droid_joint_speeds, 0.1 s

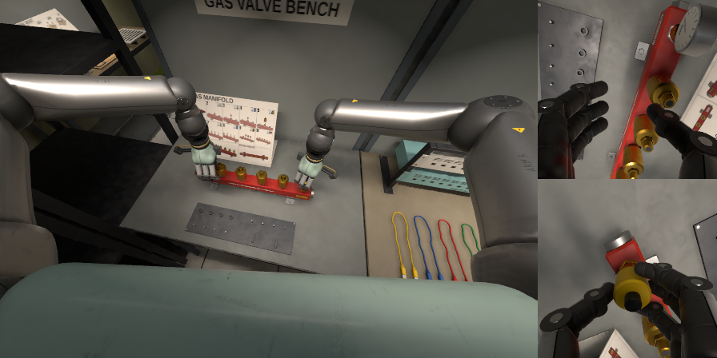R joints 87 28 -106 94 -72 -3 9, 524 -127 129, -1 2 -100, -84 54 1, 31, tips 0 -20 144, 23 16 145, 0 29 147, -23 10 144. L joints 99 41 -114 102 -71 3 -30, 523 233 179, 0 0 -100, 100 0 0, 41, tips 0 31 145, 23 -29 147, 0 -28 146, -23 -29 146. Torso joints 896. Base. Head 2 57. Camera 128 4 749, 54 2 -84, 4 -100 0

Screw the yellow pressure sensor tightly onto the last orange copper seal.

[0.00, 0.02, 0.05, 0.02, -0.04, 0.01, 2.18, 0.87, 0.000, 0.000, 0.000, 0.000, 0.000, 0.000, 0.000, 0.000, 0.000, 0.000, 0.000, 0.000, 0.03, 0.00, 0.01, 0.01, -0.03, 0.02, 0.01, 0.67, 0.000, 0.000, 0.000, 0.000, 0.000, 0.000, 0.000, 0.000, 0.000, 0.000, 0.000, 0.000, -0.015, 0.000, 0.000, 0.00, 0.00, 0.00]
